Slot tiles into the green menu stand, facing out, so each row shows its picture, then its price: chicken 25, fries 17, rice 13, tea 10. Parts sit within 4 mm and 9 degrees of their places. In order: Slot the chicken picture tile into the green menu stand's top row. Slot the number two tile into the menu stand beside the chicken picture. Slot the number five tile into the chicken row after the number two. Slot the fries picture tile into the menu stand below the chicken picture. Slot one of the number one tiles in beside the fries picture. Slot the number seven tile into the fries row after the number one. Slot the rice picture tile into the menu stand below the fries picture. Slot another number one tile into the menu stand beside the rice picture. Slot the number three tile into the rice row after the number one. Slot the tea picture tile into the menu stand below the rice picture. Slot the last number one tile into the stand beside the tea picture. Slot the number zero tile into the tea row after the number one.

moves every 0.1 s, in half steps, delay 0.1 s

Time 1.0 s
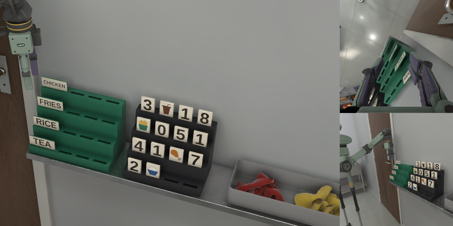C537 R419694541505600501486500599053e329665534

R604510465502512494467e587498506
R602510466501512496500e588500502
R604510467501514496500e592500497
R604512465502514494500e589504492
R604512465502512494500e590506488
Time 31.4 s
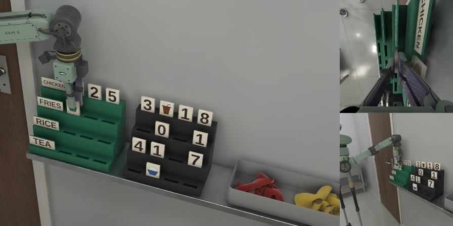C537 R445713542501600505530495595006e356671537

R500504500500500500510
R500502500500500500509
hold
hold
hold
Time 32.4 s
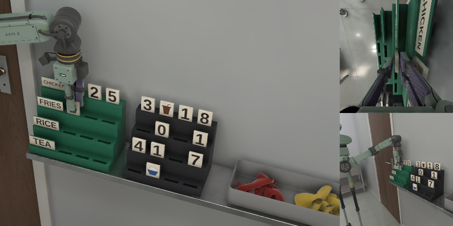C537 R445713542501600504529495595015e356671538

hold
R500490500
R500476500e502484494
R497460495e501478492
R499452489e504474489
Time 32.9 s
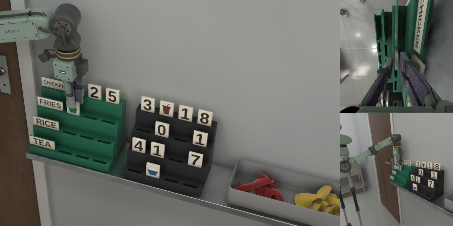C537 R445710542501600504529495595015e356670537

R513456481497502495500
R533468475497502489500
R559476473498500487500
R580480474498500487500e559496488
R595482475496502486500e567496482
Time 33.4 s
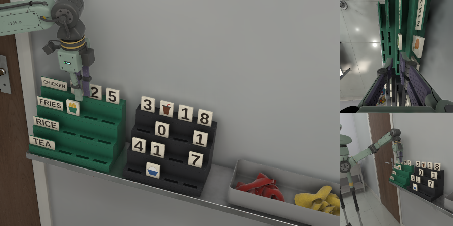C537 R453700536509600503530495595015e360666535

R602482473497502484500e574502480
R606482472497500484500e576502475
R606482472497500484500e578500469
R606482472499500485500e580502463
R604484473499500485500e579504459
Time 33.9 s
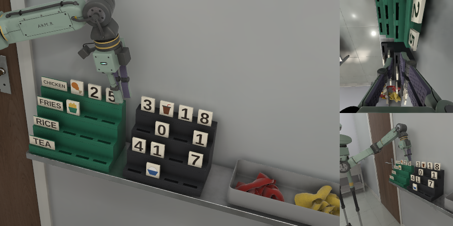C537 R481695529521598499530494595015e381666528

R606482474499502485500e580502451
R606482474499502485500
R603482475497500484500
R597486480497500482500
R585492490499500483500
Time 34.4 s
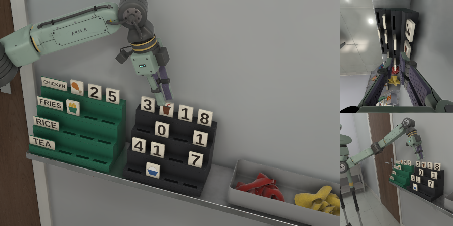C537 R508691522533594496530494595015e403667514

R568498504499500485500
R546512521
R525528532
R511542525
R504550512
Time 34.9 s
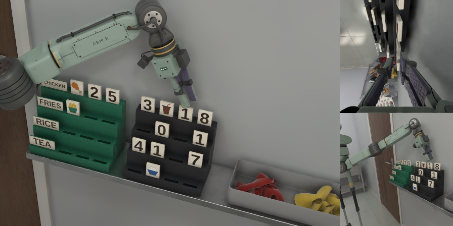C537 R521694525540591495530492595015e417670498

R501542504501500498500
R500528500
R498512499e489500515
hold
hold
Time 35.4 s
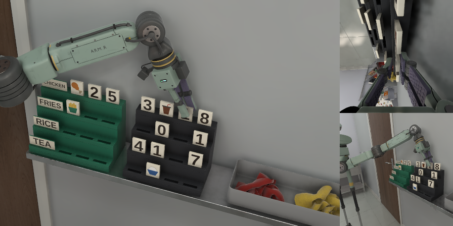C537 R521702525541591495530492595015e413675507

hold
R500500500500500500485
hold
hold
hold
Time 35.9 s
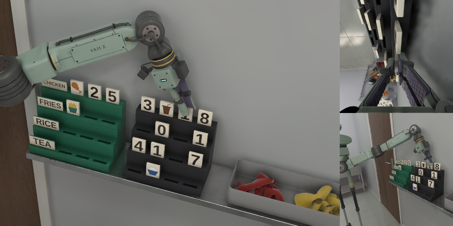C537 R521702525541591495530492595007e413675507

hold
hold
hold
R501490498
R501478498
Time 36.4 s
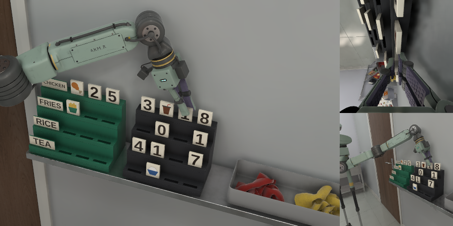C537 R521702525541591495530492595006e413675507

R498458493
R496446488
R490446478
R480460470
R460480480
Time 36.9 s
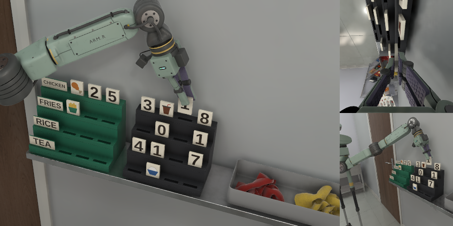C537 R520690522541591495530492595006e415670501

R439498499e424494584
R419514515e406500593
R408522524e400508587
R402526529e398514578
R399528532e398514565
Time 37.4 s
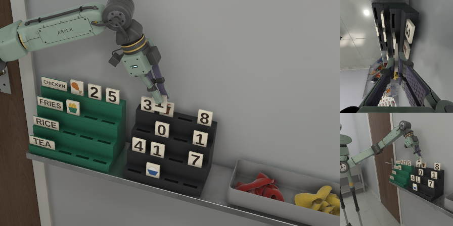C537 R501692523542591496529491595006e394668522

R399528532e400518555
R398530534e403516546
R401528532e403518537
R403528531497500503500e406522530
R408530530e408526524
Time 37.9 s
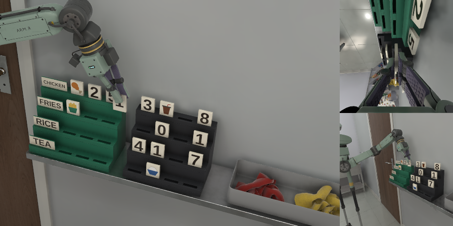C537 R474699532542591495530491595006e366673536

R417530527e418524517
R434532522e435524512
R453532516e453522508
R476530509e471518505
R491524503e486514504
